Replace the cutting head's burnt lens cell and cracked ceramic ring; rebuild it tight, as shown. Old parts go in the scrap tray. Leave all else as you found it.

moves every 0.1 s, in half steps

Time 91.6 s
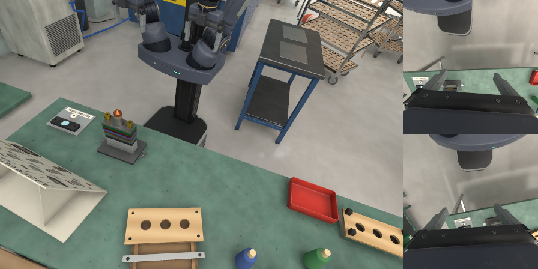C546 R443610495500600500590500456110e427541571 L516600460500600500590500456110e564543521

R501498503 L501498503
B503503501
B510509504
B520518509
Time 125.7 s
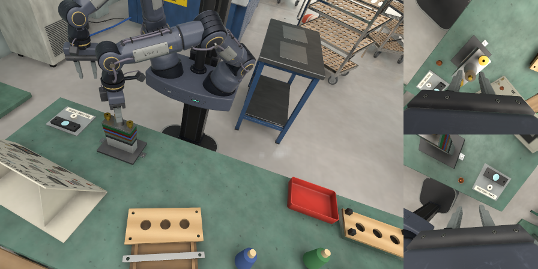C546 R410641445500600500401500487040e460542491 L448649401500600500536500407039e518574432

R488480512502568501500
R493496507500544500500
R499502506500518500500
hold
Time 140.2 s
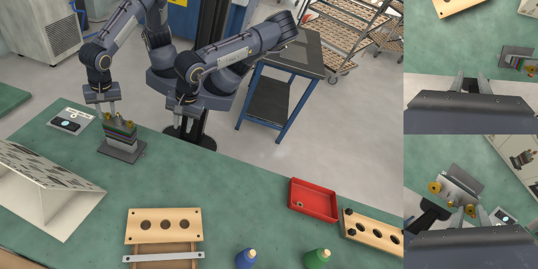C546 R437653405500600500404500472032e471556465 L505639384501600500405501532033e570563425

R501500503500612500500
R501500503500606500500
R499498502500566500500
R501498503500526500500
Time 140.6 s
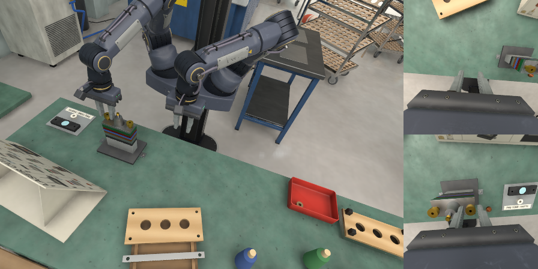C546 R437653405500600500405500533032e478559462 L505639384500600500405500532033e570563425

hold
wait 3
L501500503
L503500502
L503500502
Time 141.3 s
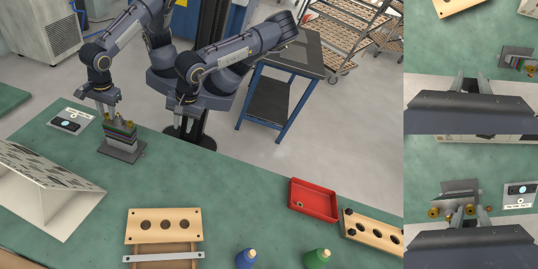C546 R437653405500600500406500533032e478559462 L505639384500600500405500532033e570563425

hold
hold
R499498502500500500468
hold
hold
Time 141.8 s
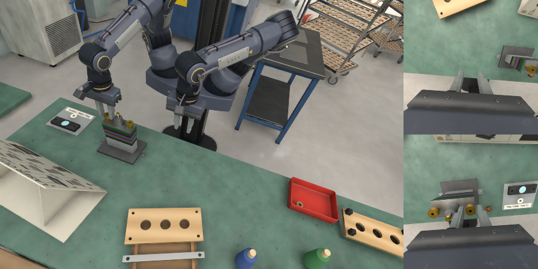C546 R437653405500600500405500533024e478559462 L505639384500600500405500532033e570563425

hold
hold
hold
R499500502499492502500
R499500502500454500500
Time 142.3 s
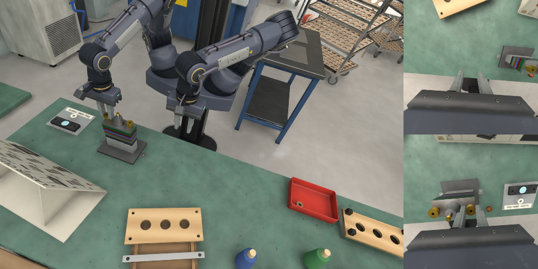C546 R437653405500600500405500531022e478559462 L505639384500600500405500532033e570563425

R499500502500412500500
R498500503500390500500
R498498503500388500500
R498498503500384500500
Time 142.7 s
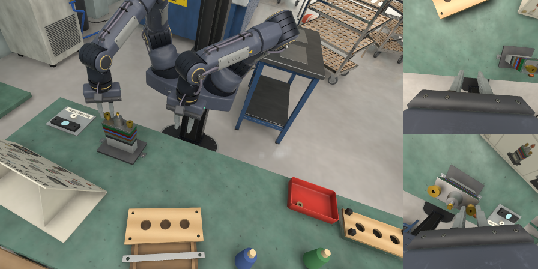C546 R437653405500600500408500461022e471556465 L505639384500600500405500532033e570563425

R498498503500384500500
R498498503500386500500
R498498503501386498500
R496498502501384498500
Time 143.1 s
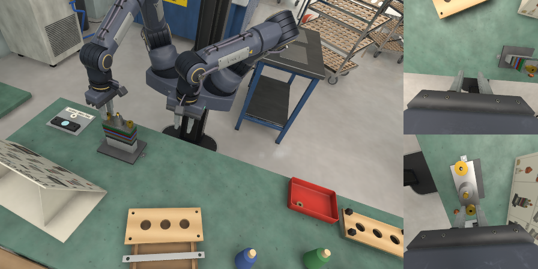C546 R437653405500600500468500405022e462554468 L505639384500600500405500532033e570563425

R497498501500386500500
R497498501500386500500
R497498501500386500500
R497498501500388500500
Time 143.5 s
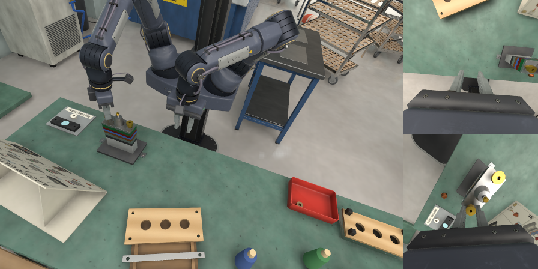C546 R437653405500600500549500413022e454554470 L505639384500600500405500532033e570563425

R497498501500388500500
R497496501500388500500
R497496501500386500500
R497496501500384500500
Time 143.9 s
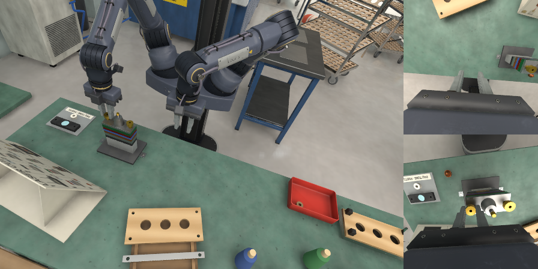C546 R437653405500600500597500476022e446554472 L505639384500600500405500532033e570563425

R498496499500384500500
R498496499500388500500
R500496500500386500500e476508502
R500496500500388500500
